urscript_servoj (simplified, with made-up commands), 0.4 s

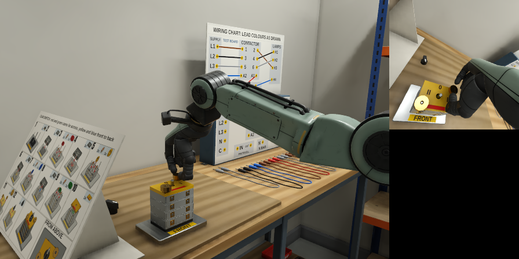R joints -27 21 86 -14 -72 23, 665 263 128, 0 0 -100, 100 7 0, 16, tips 22 31 129, 23 81 130, 8 53 90, -13 49 80. Torso joints 796. Base. Camera -62 516 399, 91 -37 -19, -37 -93 2
servoj([-0.4701, 0.3672, 1.4956, -0.2515, -1.2627, 0.4073])
rq_move(219)
set_thumb([0.022, 0.031, 0.129])
set_index([0.023, 0.081, 0.130])
set_middle([0.008, 0.053, 0.090])
set_ring([-0.013, 0.049, 0.080])
set_torso([0.796])
set_base([0.000, 0.000, 0.0000])

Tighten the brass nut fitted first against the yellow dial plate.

servoj([-0.4700, 0.3735, 1.5209, -0.2489, -1.2937, 0.3988])
rq_move(218)
set_middle([0.008, 0.052, 0.089])
set_base([0.000, 0.000, 0.0006])
